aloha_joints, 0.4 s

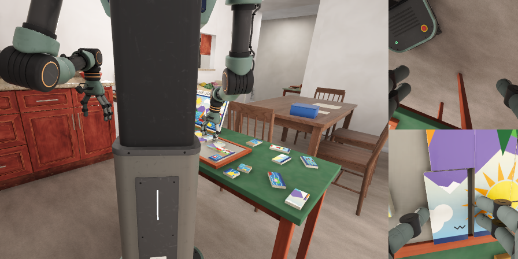R joints 3 6 75 12 -70 -39, 445 -261 35, 12 9 -99, 80 58 15, 55, tips 0 -37 146, 12 35 147, -12 35 147. L joints -23 14 125 13 -102 -110, 290 276 185, 0 0 -100, 47 88 0, 103, tips 0 61 145, 12 -59 147, -12 -59 147. Torso joints 873. Base. Camera -596 -20 422, 94 -14 -32, -13 -99 5
[-0.398, 0.241, 2.190, 0.227, -1.774, -1.913, 0.82, 0.000, 0.061, 0.145, 0.012, -0.059, 0.147, -0.012, -0.059, 0.147, 0.047, 0.103, 1.301, 0.203, -1.228, -0.686, 0.44, 0.000, -0.037, 0.146, 0.012, 0.035, 0.147, -0.012, 0.035, 0.147, 0.873, 0.000, 0.000, 0.000]

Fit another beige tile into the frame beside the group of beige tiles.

[-0.400, 0.243, 2.190, 0.228, -1.773, -1.912, 0.82, 0.000, 0.061, 0.145, 0.012, -0.060, 0.147, -0.012, -0.060, 0.147, 0.062, 0.087, 1.311, 0.179, -1.258, -0.677, 0.43, 0.000, -0.037, 0.146, 0.012, 0.035, 0.147, -0.012, 0.035, 0.147, 0.873, 0.000, 0.000, 0.000]
